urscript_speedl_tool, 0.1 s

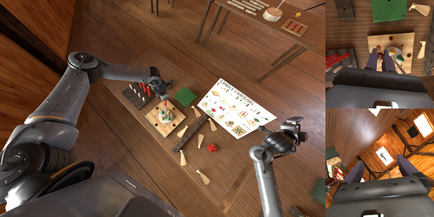R 651 521 98, 89 31 32, -15 -48 87, 94. L 21 735 372, 23 97 13, 48 0 -87, 19. Base. Head 30 69. Camera 918, 0 93 36, 100 0 0

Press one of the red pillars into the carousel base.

speedl(in_tool([0.000, 0.000, 0.000, 0.00, 0.00, 0.00]), a=5) # right
rq_move(0) # right
speedl(in_tool([-0.008, 0.022, 0.013, 0.01, 0.00, 0.04]), a=5) # left
rq_move(255) # left
set_base([0.000, 0.000, 0.00])
set_head([0.00, 0.00])
